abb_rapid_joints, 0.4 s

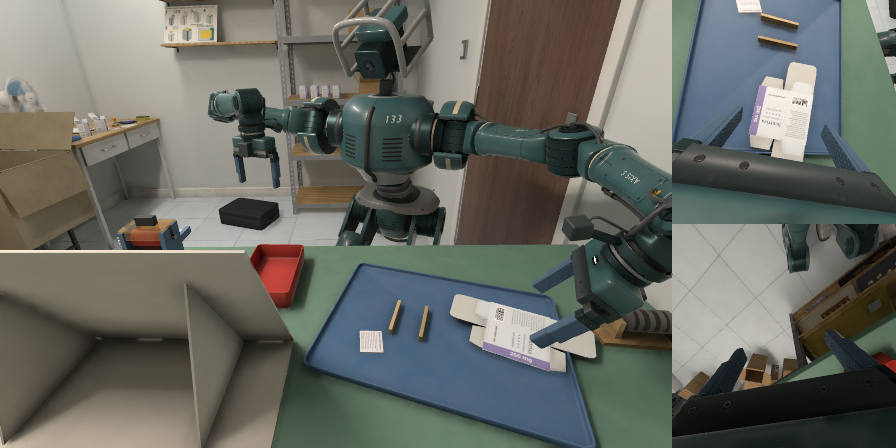R joints 117 66 -98 128 -70 97 -118, 332 -249 124, 0 0 -100, -2 100 0, 110. L joints 101 53 -109 38 -46 101 -101, 520 452 78, -7 -55 -83, -100 -2 9, 110. Torso joints 250. Base. Camera 1014 382 424, -78 -44 -44, -48 88 -3
T_ROB_R: MoveAbsJ [117.5,66.0,-97.7,128.3,-70.4,96.8,-118.3], vmax, fine, tool0;
T_ROB_R: g_MoveTo 110.0;
T_ROB_L: MoveAbsJ [100.5,52.5,-109.4,37.7,-46.2,101.1,-101.0], vmax, fine, tool0;
T_ROB_L: g_MoveTo 110.0;
Set_torso [250.4];
Set_base [0.0,0.0,0.0];

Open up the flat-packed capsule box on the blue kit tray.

T_ROB_L: MoveAbsJ [97.5,54.6,-110.8,45.6,-44.4,94.1,-98.4], vmax, fine, tool0;
Set_base [0.0,-0.1,0.0];
